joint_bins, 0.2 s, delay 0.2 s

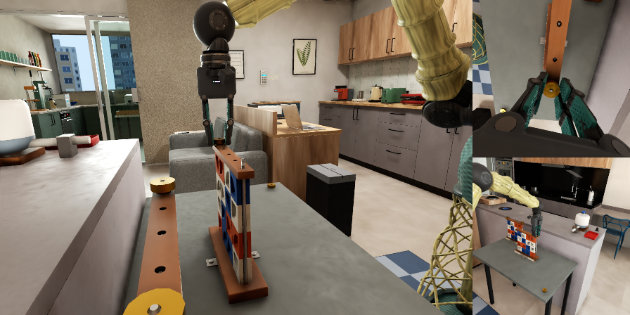R joints 142 5 -15 80 6 -62 103, 841 -409 253, 0 0 -100, 86 -51 0, 25. Torso joints 496. Base. Camera 1145 106 350, -54 -80 -24, -82 57 -3

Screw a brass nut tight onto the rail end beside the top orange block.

127 126 125 128 132 128 140 40 128 128 128 128
